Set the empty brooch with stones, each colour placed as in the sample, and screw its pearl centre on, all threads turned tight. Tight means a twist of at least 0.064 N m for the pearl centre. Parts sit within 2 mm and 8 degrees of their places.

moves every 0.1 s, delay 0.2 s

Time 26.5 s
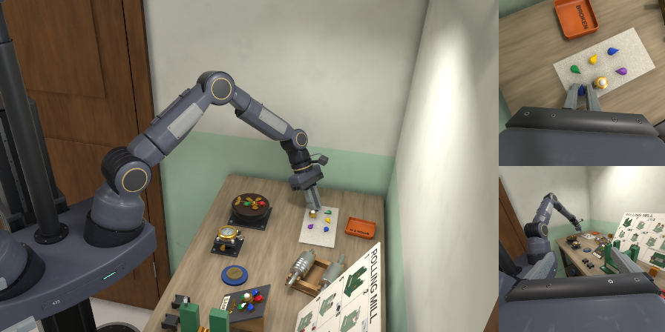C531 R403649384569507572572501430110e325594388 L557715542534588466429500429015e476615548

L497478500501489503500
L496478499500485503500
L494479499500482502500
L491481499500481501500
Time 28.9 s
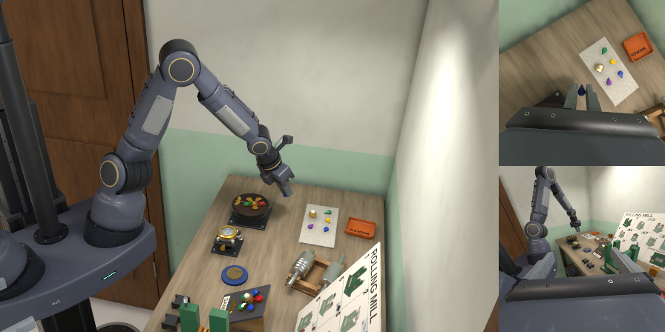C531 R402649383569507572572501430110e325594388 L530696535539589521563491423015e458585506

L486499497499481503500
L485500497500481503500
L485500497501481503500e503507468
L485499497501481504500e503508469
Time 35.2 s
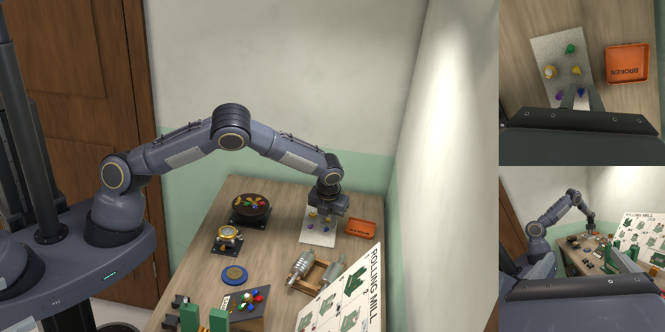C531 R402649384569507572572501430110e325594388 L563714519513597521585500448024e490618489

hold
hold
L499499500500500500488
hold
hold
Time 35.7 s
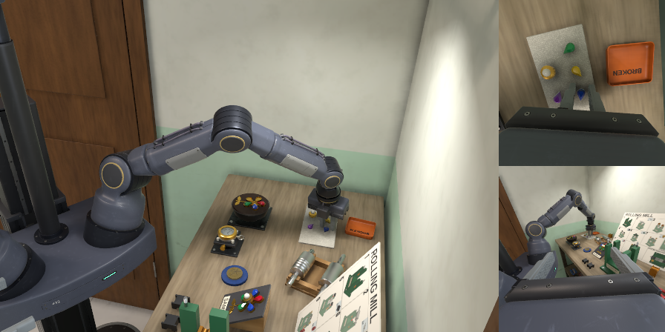C531 R402649384569507572572501430110e325594388 L563715519513597521585500448024e490618489

hold
hold
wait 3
L499493501
L499485501500500499500
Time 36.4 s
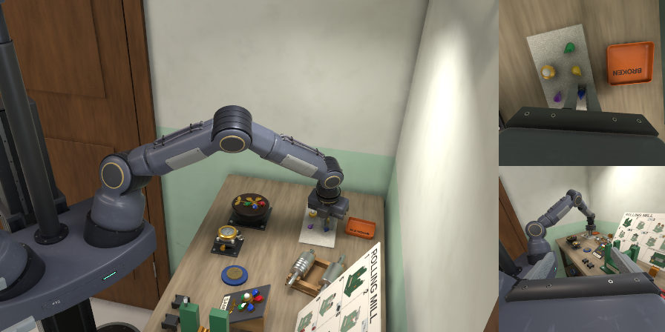C531 R402649384569507572572501430110e325594388 L563715519513597521585500448015e490618489

L496471502499500496500
L491461503498501492500
L481460508496502487500
L469468513495502484500
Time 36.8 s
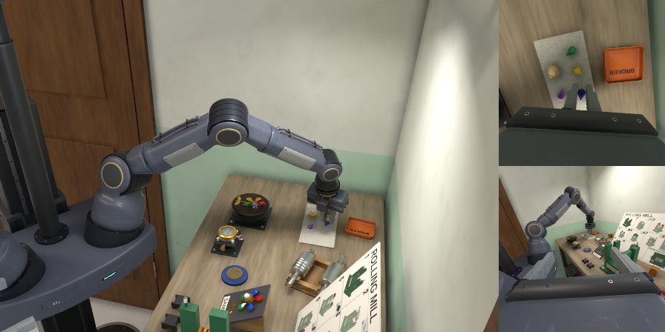C531 R403649384569507572572501430110e325594388 L562705520518596520585495447015e485609491

L458480518496502484500
L452491520497502487500
L449499521499501496500
L447500522501500504500
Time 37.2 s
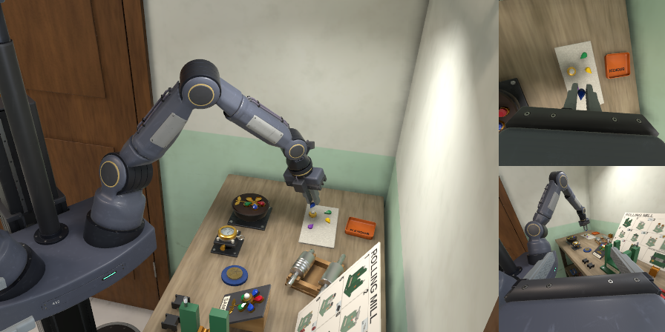C531 R402649384569507572572501430110e325594388 L546696526539591513580474445015e467590502

L448500521503499512500
L451500521504498516500
L453501521505497517500
L456501520504498515500
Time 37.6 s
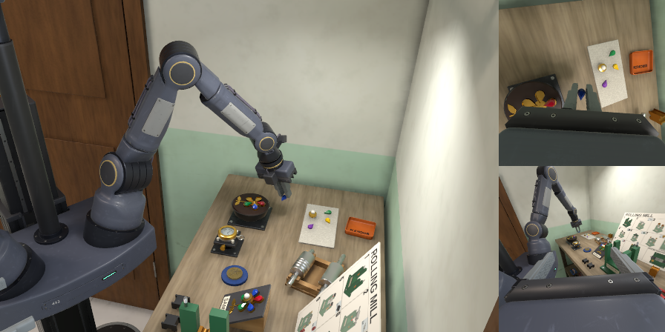C531 R402649383569507572572501430110e325594388 L525696535528595516582485445015e458584507

L467502515503499510500
L479503510
L491502504
hold
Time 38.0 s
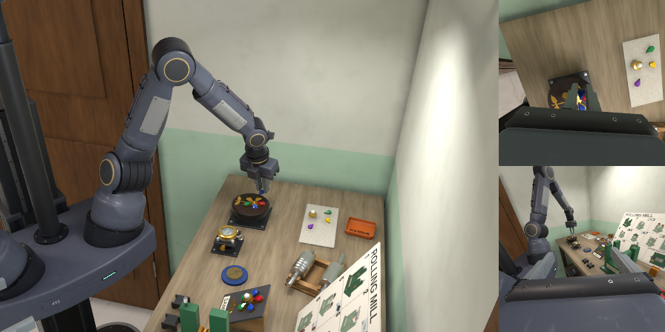C531 R402649384569507572572501430110e325594388 L512697541514597521584499447015e455583507

L499499501
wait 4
L500500501
hold
hold
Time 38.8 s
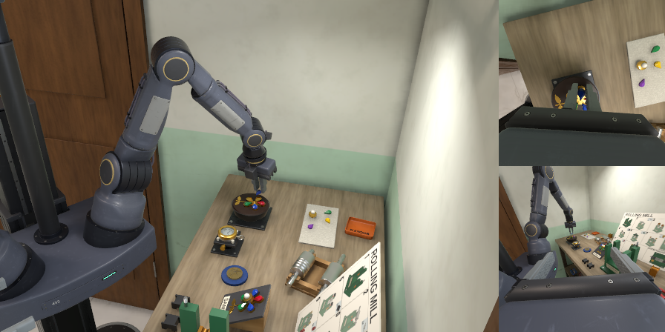C531 R402649383569507572572501430110e325594388 L511697542514597521585500447015e455583507

hold
L499505500
L499510500
L499513501
L499511501
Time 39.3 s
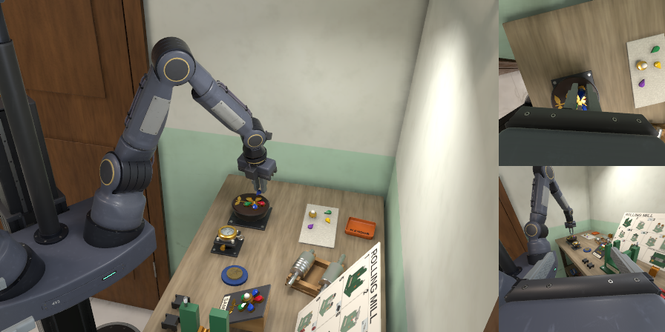C531 R402649383569507572572501430110e325594388 L511699542514597521585500447015e457584507

L499509501
L499506500
L499503500
hold
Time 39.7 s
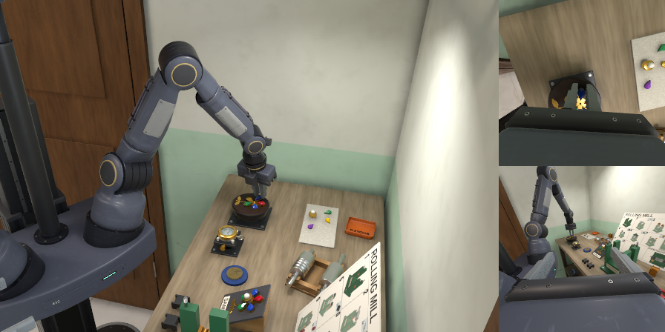C531 R402649383569507572572501430110e325594388 L511703542514597521585500447015e460586506

hold
L499501501500500500510
L499501501500500500509
hold
L499501501
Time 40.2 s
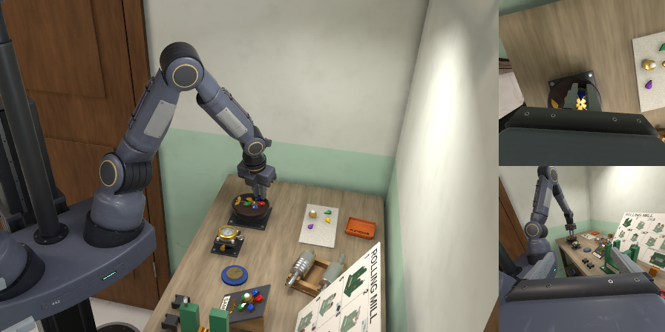C531 R402649383569507572572501430110e325594388 L511704542514597521585499447018e460586506

hold
hold
L500496500
L501491500
L509486500500502499500
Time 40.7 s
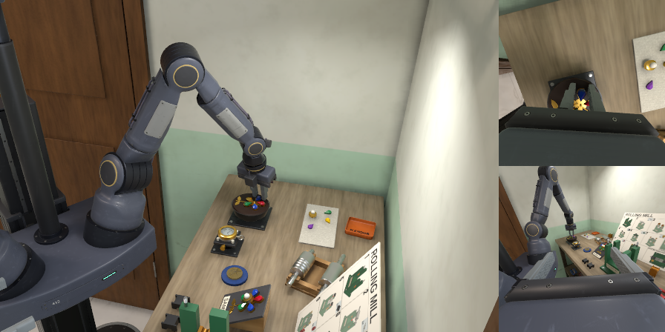C531 R402649383569507572572501430110e325594388 L511704542514597521585500447024e460586506

L522482500500506498500
L534483499500510495500
L540489499500513492500
L540496499501515491500
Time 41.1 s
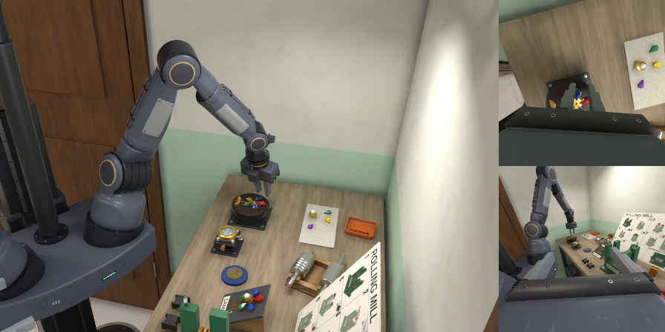C531 R402649383569507572572501430110e325594388 L517698541517596520581498442024e459585507

L541499499501516491500
L540499499501516493500
L542499499501517497500
L540499498501517503500
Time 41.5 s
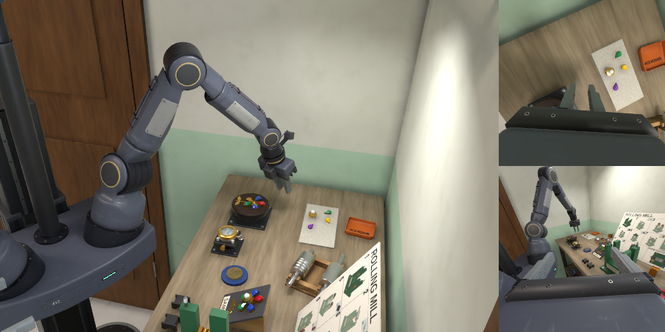C531 R402649383569507572572501430110e325594388 L534696540532593516566490426024e464588511

L538500498501516507500
L534500499500514510500
L531501499499512513500
L529505499498512514500
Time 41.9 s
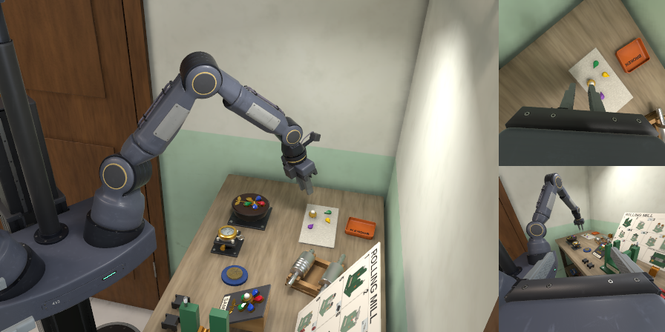C531 R402649383569507572572501430110e325594388 L551696539530595510547494412024e475597512

L528512499497512514500
L524519500497511513500
L518525500497510511500
L511524500498507508500
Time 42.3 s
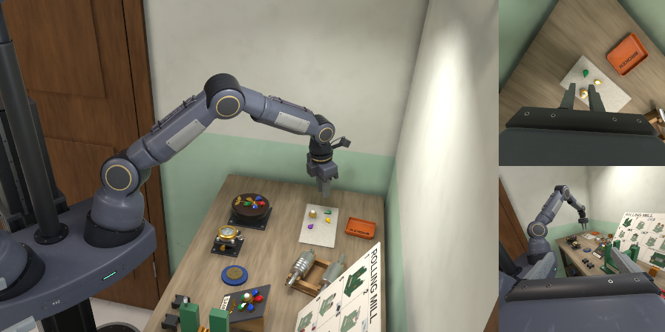C531 R402649384569507572572501430110e325594388 L563700539510599503532500405024e490616514

L505519500498505504500
L501511500499502501500
L499504500500501500500
hold
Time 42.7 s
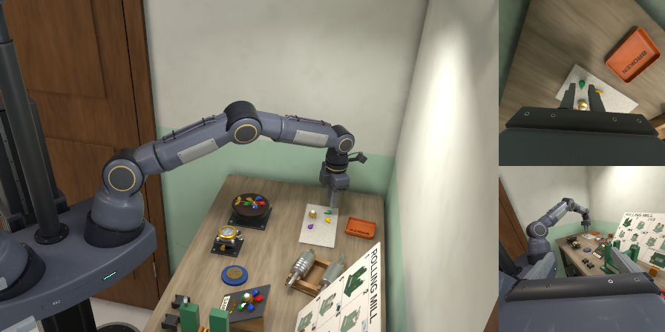C531 R403649384569507572572501430110e325594388 L568710539500600500523500403024e496628517

hold
hold
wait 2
L498498500
hold
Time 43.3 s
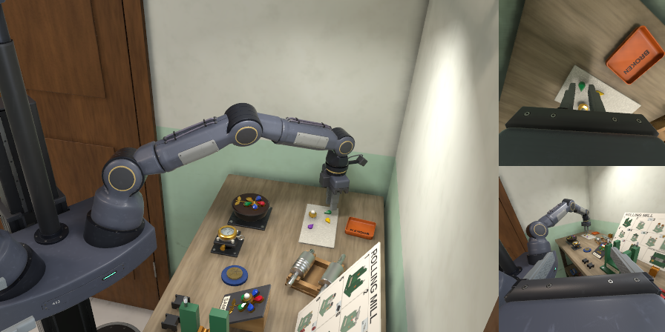C531 R403649384569507572572501430110e325594388 L568710539500600500522500403024e496628517

L499498500
hold
hold
L498502500
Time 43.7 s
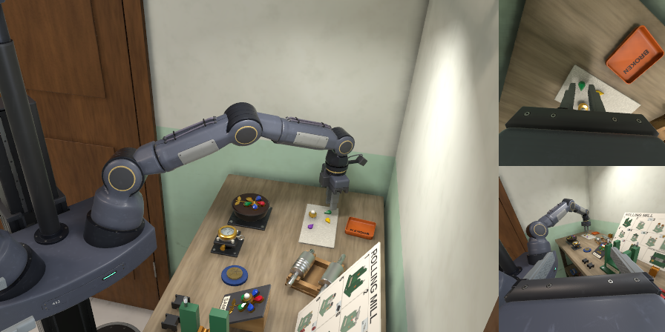C531 R403649384569507572572501430110e325594388 L568710539500600500522500403024e496628517

L498506499
L499511499
L499512500
L499510501
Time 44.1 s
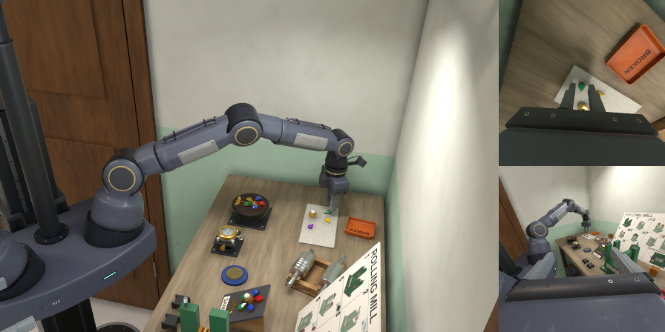C531 R403649384569507572572501430110e325594388 L568713538500600500522500403024e496629516

L499506500
L499502500
hold
L498499501500500500488
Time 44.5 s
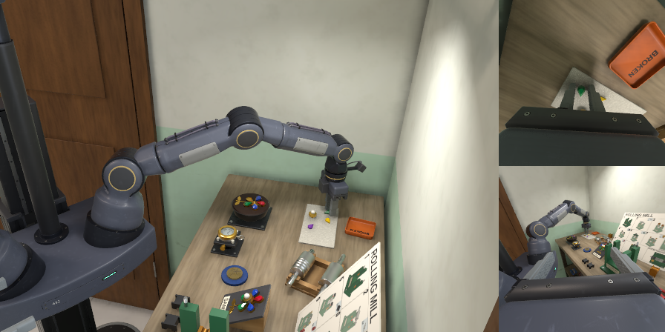C531 R403649384569507572572501430110e325594388 L568716538500600500523500403024e497631517

hold
L499499500
hold
L499499500
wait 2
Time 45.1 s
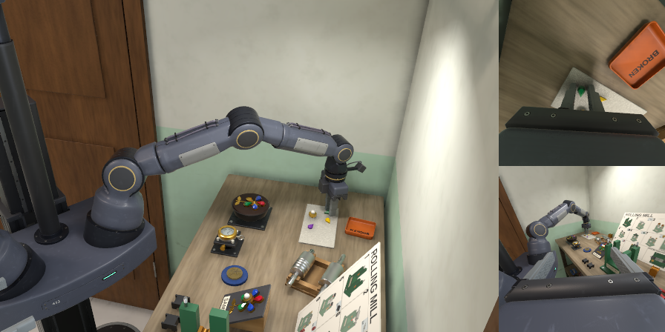C531 R403649384569507572572501430110e325594388 L568716538500600500523500403015e497631517

hold
L499491500
L499483500500499499500
L497473500501492496500
L494468500501484492500
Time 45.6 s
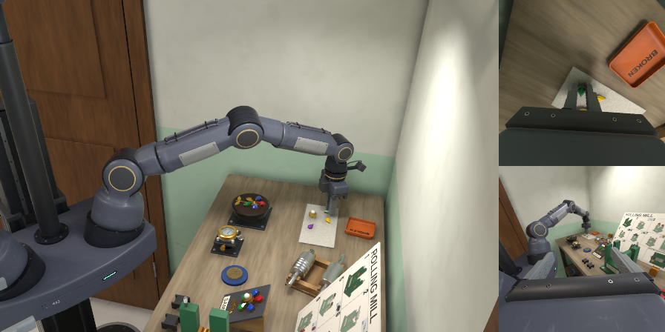C531 R403649384569507572572501430110e325594388 L568712538501600500524500403015e496629517

L490466500502480489500
L484470500502479486500
L479478500501478485500
L475484500499478484500
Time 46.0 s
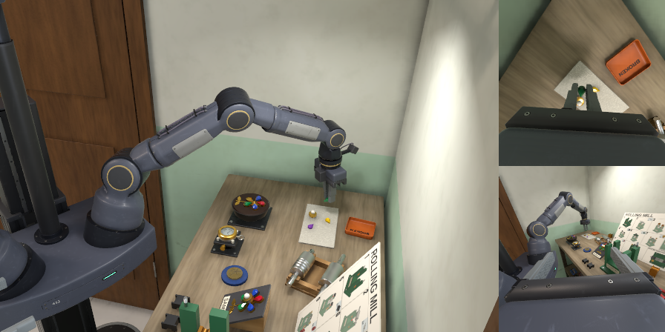C531 R403649384569507572572501430110e325594388 L564701538515599504547497412015e487611513

L472491501498478484500
L471495501497478484500
L471498501495477485500
L471499500494477487500
